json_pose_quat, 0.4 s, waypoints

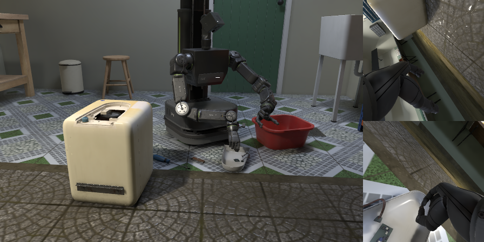R 508 -67 90, 4 -2 -100, 91 -41 5, 2, tips 15 28 90, 16 46 92, 6 38 54, -8 35 48, -18 35 43. L 728 -52 322, 95 -18 -26, 19 98 2, 78, tips 13 4 104, 20 -86 105, 5 -86 105, -8 -34 56, -18 -33 51. Base. Camera 1706 -1056 779, -84 44 -31, 47 88 0
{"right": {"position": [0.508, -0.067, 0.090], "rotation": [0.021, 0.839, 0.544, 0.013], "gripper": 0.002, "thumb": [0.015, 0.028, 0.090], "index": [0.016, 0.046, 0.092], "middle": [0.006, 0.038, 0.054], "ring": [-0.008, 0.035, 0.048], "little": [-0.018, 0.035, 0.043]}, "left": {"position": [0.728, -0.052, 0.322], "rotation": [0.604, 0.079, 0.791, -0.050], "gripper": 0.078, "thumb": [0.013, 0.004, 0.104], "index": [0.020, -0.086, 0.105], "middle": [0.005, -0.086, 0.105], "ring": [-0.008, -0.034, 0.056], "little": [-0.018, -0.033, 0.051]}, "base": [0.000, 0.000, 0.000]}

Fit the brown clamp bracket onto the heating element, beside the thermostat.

{"right": {"position": [0.506, -0.077, 0.146], "rotation": [0.018, 0.765, 0.644, 0.009], "gripper": 0.001, "thumb": [0.015, 0.032, 0.089], "index": [0.016, 0.043, 0.090], "ring": [-0.008, 0.034, 0.049], "little": [-0.018, 0.034, 0.044]}, "left": {"position": [0.692, -0.034, 0.295], "rotation": [0.535, -0.012, 0.843, -0.044], "gripper": 0.043, "thumb": [0.013, -0.012, 0.105], "index": [0.020, -0.066, 0.105], "middle": [0.005, -0.066, 0.105], "ring": [-0.009, -0.034, 0.056], "little": [-0.017, -0.033, 0.051]}, "base": [0.000, 0.000, 0.001]}
